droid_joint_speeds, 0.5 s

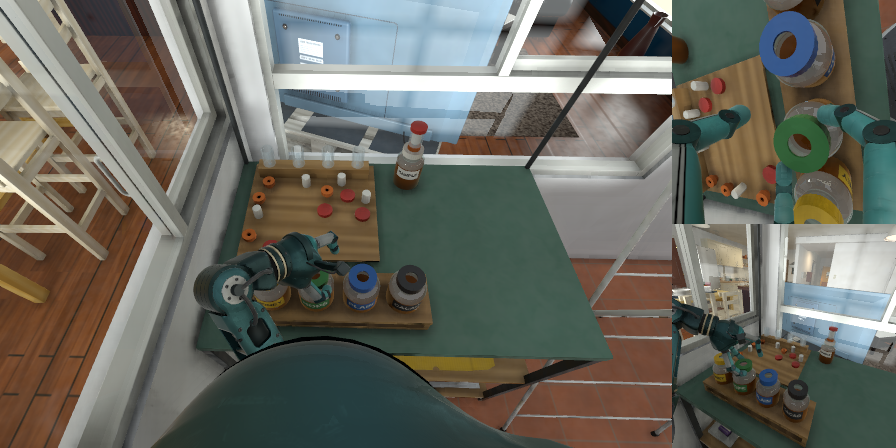R joints -28 3 134 -69 -100 -137, 408 -19 170, 28 -38 -88, -52 71 -47, 74, tips 0 -46 153, 39 23 153, -39 23 153. Torso joints 657. Base. Head -8 55. Camera 102 -10 761, 57 -8 -82, -14 -99 0

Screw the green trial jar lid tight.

[-0.06, 0.14, -0.03, -0.19, -0.09, -0.20, 0.48, 0.000, 0.000, 0.000, -0.003, 0.000, 0.000, 0.000, 0.000, 0.000, 0.000, 0.000, 0.000, 0.000, 0.00, 0.00]
